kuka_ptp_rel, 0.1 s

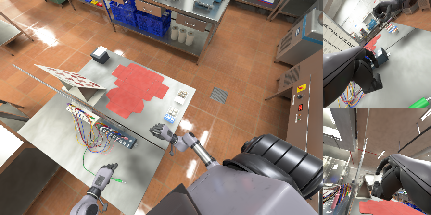R joints -33 -3 106 137 -45 -118, 333 -34 175, 72 63 -28, 44 -10 89, 8, tips 15 30 108, 22 63 109, 5 43 74, -11 40 66, -27 38 60. L joints -40 42 125 69 -36 -56, 278 278 94, 22 -15 -96, -54 80 -25, 8, tips 15 -30 108, 22 -63 109, 5 -44 74, -11 -40 66, -27 -38 59. Torso joints 577. Base. Head -34 69. Camera 206 -31 861, 30 -20 -93, -57 -82 0

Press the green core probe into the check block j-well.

R: PTP_REL {A1 0.01, A2 0.05, A3 0.01, A4 0.03, A5 0.02, A6 0.00}
R: GRIP(8.2)
L: PTP_REL {A1 1.03, A2 1.81, A3 -1.93, A4 3.02, A5 -2.19, A6 3.54}
